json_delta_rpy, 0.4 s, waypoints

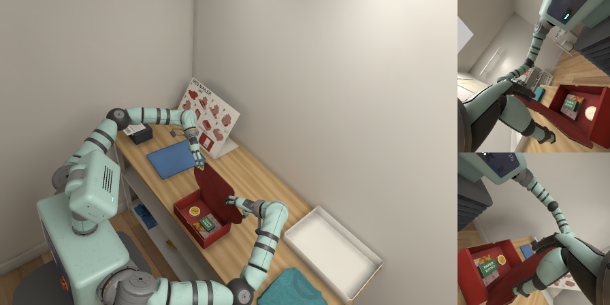R 541 -143 1040, 1 39 -92, -32 87 37, 70, tips 13 -2 104, 18 80 106, 4 81 105. L 564 143 1044, 2 -40 -92, 36 86 -37, 71, tips 13 2 105, 18 -81 106, 3 -81 105. Base. Camera 14 -565 2012, 51 49 -70, 76 -64 11

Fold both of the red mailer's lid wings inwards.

{"right": {"position": {"x": 26.0, "y": 8.5, "z": 3.3}, "rotation": {"roll": 0.1, "pitch": -1.8, "yaw": 3.3}, "thumb": {"thumb_x": 0.1, "thumb_y": 0.0, "thumb_z": 0.0}, "index": {"index_x": 0.0, "index_y": 0.1, "index_z": 0.0}, "middle": {"middle_x": 0.0, "middle_y": 0.2, "middle_z": 0.0}}, "left": {"position": {"x": -0.5, "y": 1.1, "z": 0.6}, "rotation": {"roll": 0.3, "pitch": -0.3, "yaw": 0.0}, "thumb": {"thumb_x": 0.0, "thumb_y": -0.2, "thumb_z": -0.3}, "index": {"index_x": 0.1, "index_y": -0.5, "index_z": 0.0}, "middle": {"middle_x": -0.1, "middle_y": 0.5, "middle_z": 0.0}}, "base": {"forward": -0.2, "left": -0.1, "turn_left": 0.0}}
